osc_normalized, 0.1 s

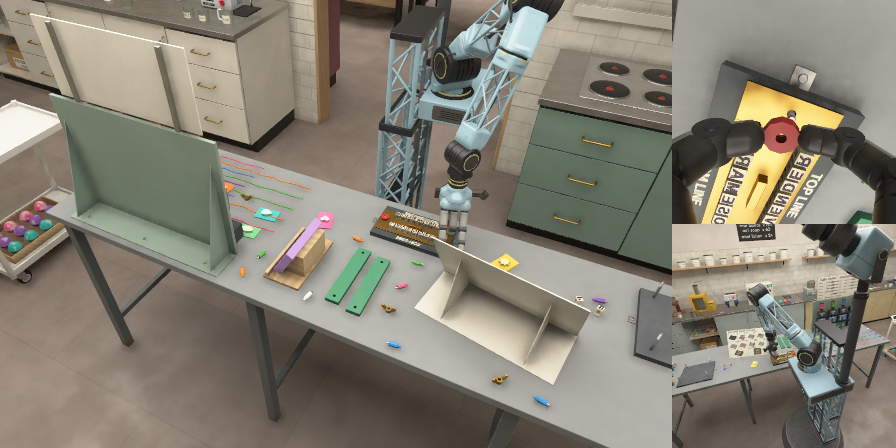R 216 -481 66, 1 -4 -100, 29 -96 4, 24, tips 0 -27 158, 30 119 162, 0 21 160, -30 119 162. Base. Camera 403 -1766 1192, -32 68 -66, 91 42 -1

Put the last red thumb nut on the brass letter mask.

[-0.003, -0.019, 0.004, 0.015, 0.003, 0.000, 0.88, 0.000, 0.000, 0.000, 0.000, 0.000, 0.000, 0.000, 0.000, 0.000, 0.000, 0.000, 0.000, 0.000, 0.000, 0.000]
